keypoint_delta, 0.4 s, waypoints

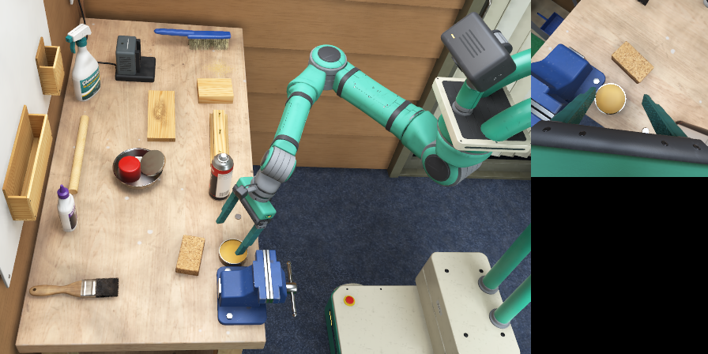R 87 1354 885, -34 92 -19, -51 -1 86, 101. Camera 2319, 10 77 63, 99 -13 0

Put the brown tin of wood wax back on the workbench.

R513506486500500499499500498
